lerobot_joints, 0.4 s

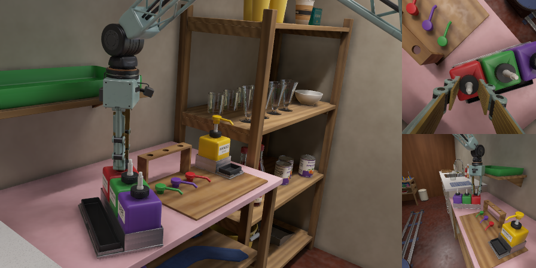R joints -7 57 71 0 52 -32, 992 114 164, 0 0 -100, -62 78 0, 44. Torso joints 206. Base. Camera 158 827 580, 58 -76 -29, -78 -62 7
{"j1.pos": -6.8, "j2.pos": 56.7, "j3.pos": 70.9, "j4.pos": -0.1, "j5.pos": 52.3, "j6.pos": -31.6, "grip.pos": 25, "t1.pos": 206.0, "forward.pos": 0.0, "left.pos": 0.0, "turn_left.pos": 0.0}

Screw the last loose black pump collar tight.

{"j1.pos": -6.8, "j2.pos": 56.6, "j3.pos": 71.0, "j4.pos": -0.1, "j5.pos": 52.5, "j6.pos": 7.5, "grip.pos": 20, "t1.pos": 206.1, "forward.pos": 0.1, "left.pos": 0.1, "turn_left.pos": 0.0}
